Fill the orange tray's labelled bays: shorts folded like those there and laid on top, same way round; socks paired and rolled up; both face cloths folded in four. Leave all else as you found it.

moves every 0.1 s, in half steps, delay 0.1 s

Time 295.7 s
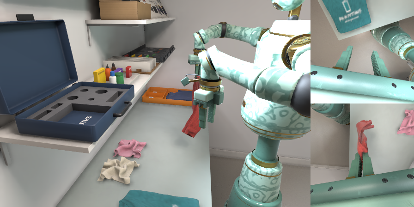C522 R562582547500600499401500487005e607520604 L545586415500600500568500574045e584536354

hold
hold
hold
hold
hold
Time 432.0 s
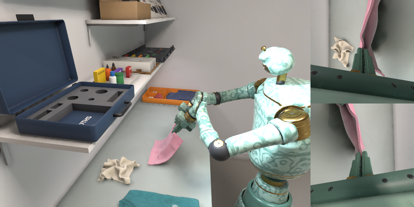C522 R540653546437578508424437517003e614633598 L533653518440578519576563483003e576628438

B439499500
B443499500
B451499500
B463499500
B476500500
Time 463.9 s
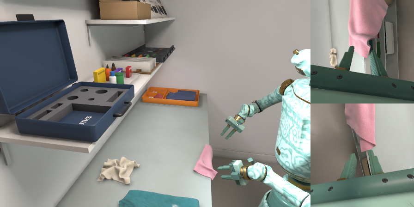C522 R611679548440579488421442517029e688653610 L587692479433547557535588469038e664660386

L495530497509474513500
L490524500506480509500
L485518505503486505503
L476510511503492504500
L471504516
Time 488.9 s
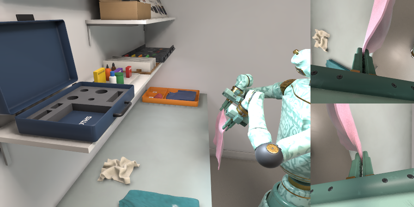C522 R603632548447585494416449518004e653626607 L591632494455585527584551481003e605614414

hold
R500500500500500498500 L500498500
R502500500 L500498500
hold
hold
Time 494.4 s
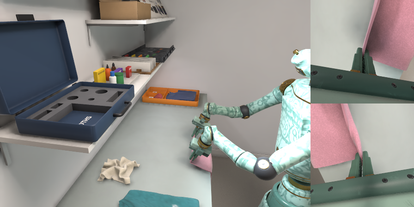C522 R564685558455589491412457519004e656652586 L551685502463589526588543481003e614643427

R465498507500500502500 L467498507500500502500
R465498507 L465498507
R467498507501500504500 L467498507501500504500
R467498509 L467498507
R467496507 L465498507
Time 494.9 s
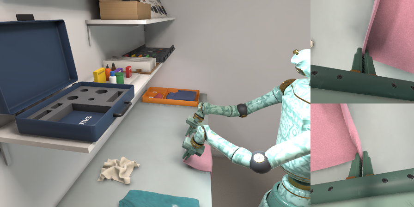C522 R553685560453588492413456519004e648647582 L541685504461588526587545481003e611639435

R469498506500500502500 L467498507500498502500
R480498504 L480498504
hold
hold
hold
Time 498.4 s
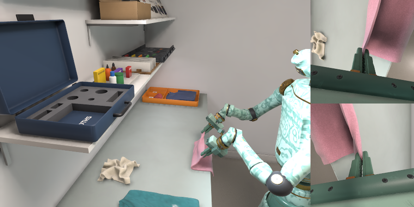C522 R579677555432573498428433516004e673661593 L567677498439572532572568484003e622649413

R522518496504500520500 L522520496504500518500
R522520496504500518500 L522522496504498518500
R522522496504500518500 L520522496504498520500
R520522496504500520500 L520522496504500520500
R520522496504500520500 L521522494504500518500
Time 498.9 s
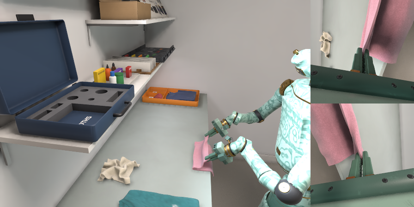C522 R585683554420561500440421513004e685665595 L572683497427560534560579487003e629655408

R520522496504500518500 L519520494503500516500
R514512497 L512512498502500512500
R506504499501500504500
hold
hold
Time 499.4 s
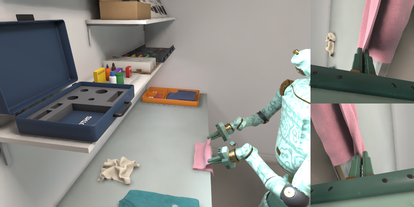C522 R588686553415552501448415511004e693667594 L575686496422552535552585489003e635658406

R506504499500500502500 L506504499498500502500
R512508498 L512508498
R516510497501502504500 L514510497500500502500
R514510497 L511510496501502504500
R513510495499500504500 L511512496
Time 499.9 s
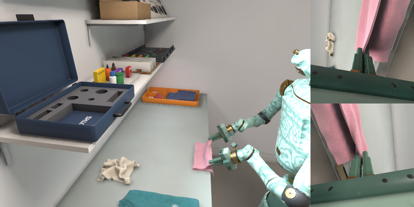C522 R590689552414551502450414511004e696668594 L578689496421551536550586488003e637659405

R514510497501500504500 L512512498500500502500
R514510497501502504500 L512510498501500504500
R514512497 L510512498
R512512498501500504500 L510512498501502504500
R512512498501500504500 L510512498
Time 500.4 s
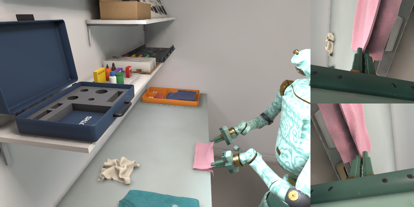C522 R594692551412548503452413511004e700669593 L580692495421548537548587488003e640661404

R512512498501502504500 L510512498501500504500
R512512498501502504500 L508512498501500504500
R506508499 L506506499
R502502500
hold
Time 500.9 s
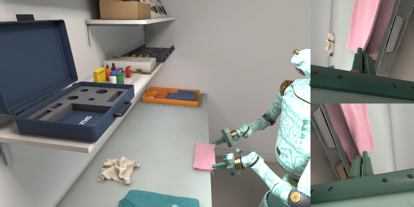C522 R596694551411546504454412511004e703669592 L582694495420547537546588489003e641662404

hold
hold
L500500500
R500498502
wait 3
R500500500500500500510 L500500500500500500512
R500500498500500500514 L502498500500500502515
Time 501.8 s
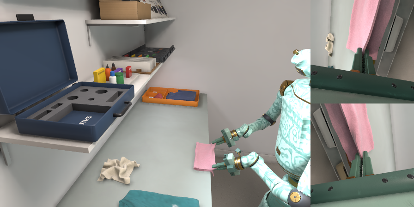C522 R596694551411546504454412511004e703669592 L582695495420547537546588489003e641662404

R508498498 L507496496
R516494497 L515494495e500496492
R522492498 L521492494
R524492497500500500504 L521492494500500500504
R524492497 L522492496
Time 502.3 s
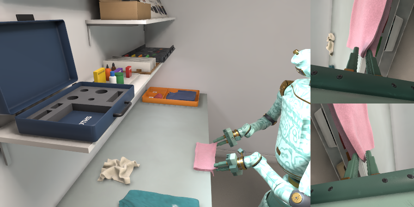C522 R600693551411546504454412511022e706669592 L586693494419546537545588489022e643661402

R522492496 L522490496
R522492496 L523490493
R522492496 L521492494
R514494499
L504498499500500500503
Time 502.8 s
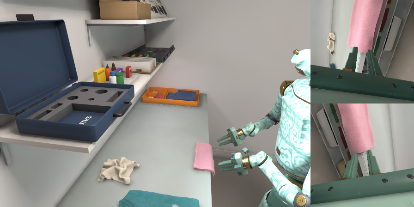C522 R605691550411546504454412511022e710668593 L591691492419546537545588489022e645662400

hold
hold
hold
hold
hold
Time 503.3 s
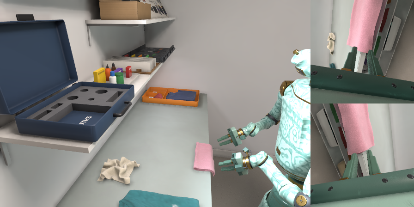C522 R605691550411546504454412511022e711668593 L591691492419546537545588489025e645662400

R504492511504488497504 L511496514498502502505
R509484523507476493507 L522492530495506507511
R510482531508470490500 L528488537496508509500
R510482531509468492503 L528488537496506509505
R510482529507468493500 L526492536496506509500
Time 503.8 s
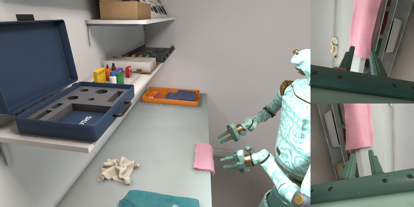C522 R607688555414551491449414499032e709660604 L596690498419543539541590485041e646664403

R510482529506470491500 L522494536497506507503
R505484527509470492500 L518498541499504504500e496512533
R499486525509470496504 L513502542501502504503
R490490520510470500500 L509504543503502504500
R485494515511470504500 L509504543503504504503
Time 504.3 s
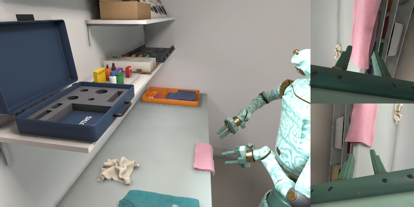C522 R607684562423557471448418475036e704637623 L601689510418539542535592483047e647669414

R482496514511470504500 L509504543501504504500
R480496514511470504503 L509504543501502504503
R481494516511470504500 L509504545503502504500
R483494516511470506500 L511504543503504504503
R482496514511470506500 L511504543
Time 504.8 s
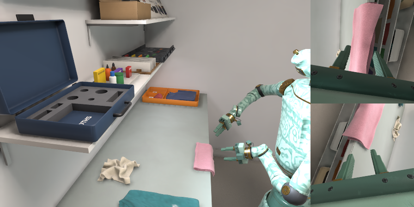C522 R602683566430558458460420456039e698628627 L603690521418535545531594483056e648671423

R482496514511470504503 L509504543502502502503e496504540
R483496516511472504500 L509504543503502504500
R483496518511472506500e478482500 L508504541501504504503
R483496516511472506500 L510502541501504504500
R484496511511470504500 L510502541
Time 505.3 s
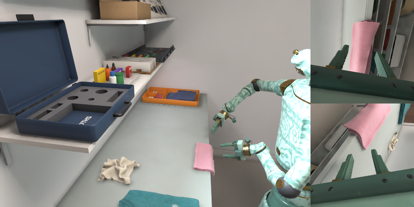C522 R597682571441560446479424439042e689619628 L605692533418532547528595484062e648673435

R489496506507478503500 L507502527502502502500
hold
L500500500
hold
hold
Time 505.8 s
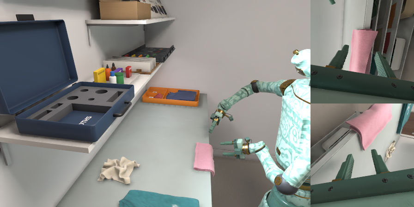C522 R596682572446561442486426435042e688620628 L606692537418531548527595484062e648673438

L495506507
L489514515500500500504
L484518520
L484520522
L484520522
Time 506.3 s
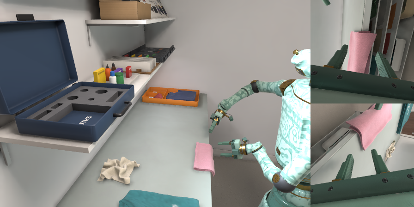C522 R596682572446561442486426435042e688620628 L603695541418531548527595484066e648672441

L484518522500500500503
L484518520
L485518519
L481516518
L477510519
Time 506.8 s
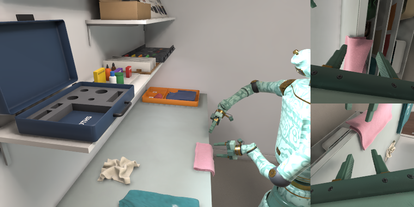C522 R596682572446561442486426435042e688620628 L599701546418531548526595484069e646671448

L475506517
L473502518e482486522
L471500516e480484522
L473502516
L473502516
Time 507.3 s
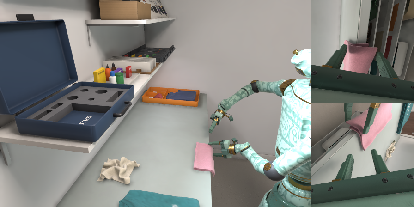C522 R596682572446561442486426435042e688620628 L591702552418531548526595484069e642667455

L473502516
L482500510
hold
L500498500
hold
L500498500500500500496
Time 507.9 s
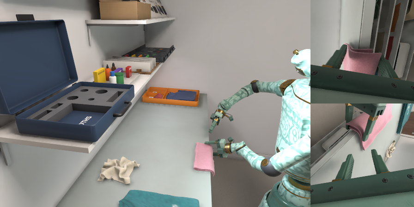C522 R596682572446561442486426435042e688620628 L587702554418531548527595484069e641665458

R499500496 L505496497
R498504492 L511492494500498500489
R496506491 L513490491
R496506491 L513492491500500500490
R496506491498500500500 L515494491500500500490
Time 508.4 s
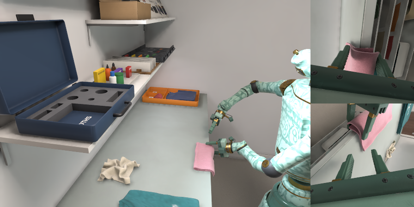C522 R595683570446561442486426435042e686621627 L589701553418531548527595484046e642666456

R496506491 L515494491500500500490
R496506491 L513494493500500500490
R498508490 L513494493500500500490
R498508490 L509490494
R496506491 L507486495500500500497
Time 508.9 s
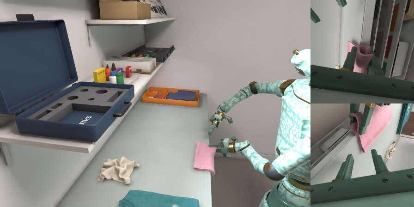C522 R594685568446560442486425435042e685623626 L592700551418531548527595484027e643668454

R496506491 L504482497
R496506493498500502500 L502482500500500498500
R496506493 L500482502497500496500
R496506491 L498482502497500496500
R496506489 L496482503499500496500
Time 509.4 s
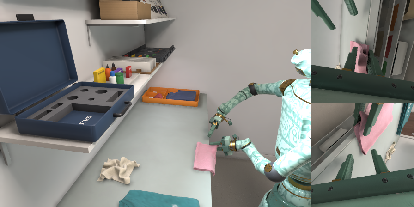C522 R593687566445559441487424436042e683625625 L593695551419533547529594483024e642668452

R496506491 L496484501497500495500
R496506491 L498484500497500495500
R496506491498500500500 L498482502497500495497e488492502
R496506491 L496484503497500495509
R496506493 L495484503496500493500
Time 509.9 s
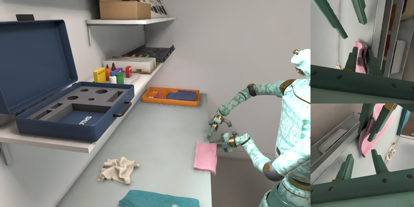C522 R591689563445559441487424437042e681627624 L592691551420538547533592481021e640666453

R498506490 L495484503496500493500
R498506490500500500497 L495486503496500493500
R496506491 L495486503496500493497
R496508491498500500500 L495486503495500493500
L496490503
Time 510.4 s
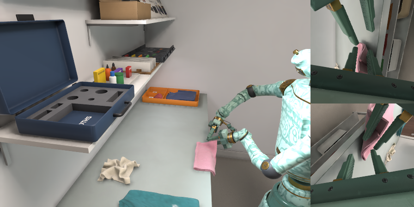C522 R590691561445559440487424437039e679628622 L590687552423545545539589477020e639665455

hold
hold
hold
L502498502502502500503
hold
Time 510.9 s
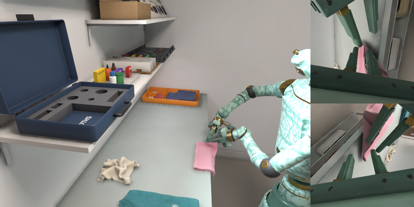C522 R590691560445558440487423438039e679629622 L590686552424547545541588476023e638665455

R500500498 L500498498500500500500
Re494490501
hold
hold
hold
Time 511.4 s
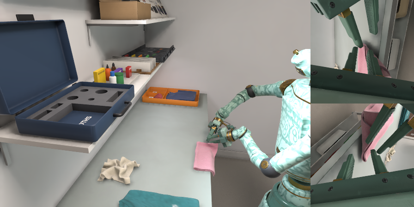C522 R590692560445558440487423437039e678628622 L590686552424547545541588476023e638665455

R497500496498496492500 L502502500500500500493
R494502491497492484500 L504504497500500500487
R491502487496490480500 L504508497
R489496486494490481500 L506510499500500500497
R491498487494490481500 L504508501
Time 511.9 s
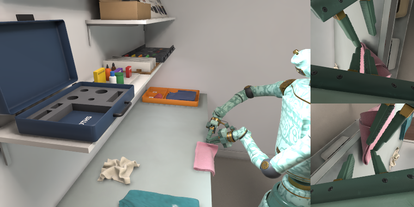C522 R588692558457563435481423439039e673629620 L590687552424547544541588477003e639665455

R491498487495490483500 L504506499
R491500487495490485500
R494500489495492485500
R495500487498494490500e483512485
R495500485e492512489 L500500500
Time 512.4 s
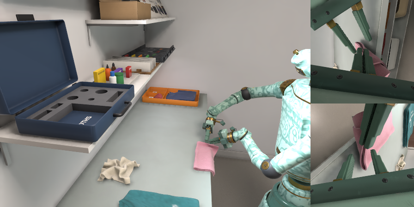C522 R586692555470564429475423441039e667630616 L591688552424547544540588477003e639665455

R495502487
R495500487
R495500485
R495500485
R495500485
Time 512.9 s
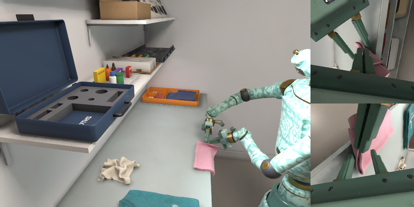C522 R584693551471565429475424440039e664632613 L590688552424547544540588477003e639665455

R495500485
R495500485
R495500487
R497498484
R497498484
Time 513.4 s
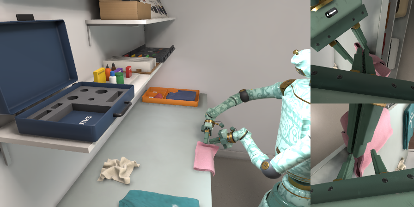C522 R583693547471565429475424440039e662632611 L590688552424547544540588477003e639665455

hold
hold
R500500500
hold
hold
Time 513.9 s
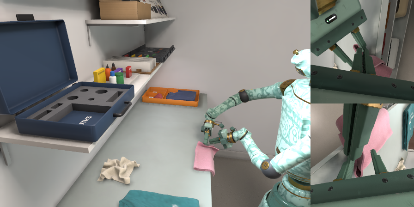C522 R582693546471565429475424440039e661632611 L590688552424547544540588477003e639665455

hold
R502500498505500497500 L517496493
R501502496511500496500 L530494486
R501502496515500495500 L537492480
R502504498515500495500 L535492481500500500505
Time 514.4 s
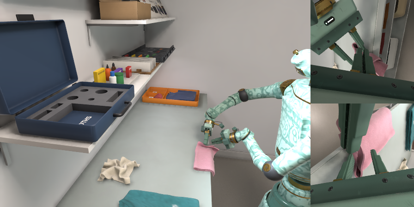C522 R582693546473570434473429435039e659630611 L595687549424547545541588477003e642668452

R500504498515498493500 L526492476
R500504498515498493500 L516492468498500498500
R499504496515498495500 L511494463
R502504498515500495500 L513494463500500498503
R502502498515500495500e478476490 L513494463500500498500e502504467
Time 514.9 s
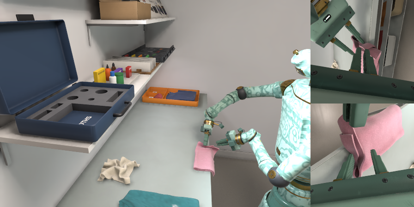C522 R582694545478580444470440426039e654625609 L600686540424548544542588476010e645671444

R502502498515498495500 L511492463
R500502498515498495500 L511494463498500498500
R500504498515500493497 L513494463498500498504
R500502498515500493500 L513492463500500498500
R502504498515498495500 L511494463500500498500
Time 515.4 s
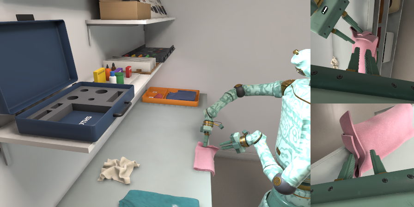C522 R582695545483588456468452418036e649620605 L604684530425550544543587475014e646672435

R502502498515498495500 L511494463498500498500
R502504498515500495500 L511494463498498498504
R500502498513500495500 L511494463
R500504500513498495500 L513494461500500498500
R500504500515498495500 L513492461499500496500
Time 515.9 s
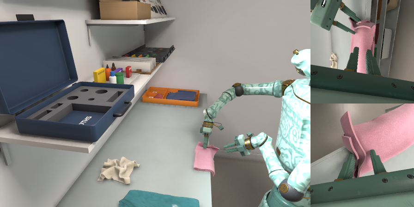C522 R582696545487593466467464413036e645618602 L606683521426552543545586474018e648672428

R500502498515500495500 L511494465
R500502498509500496500 L506496480498500500500
L501498494498500500503
L500500500
hold
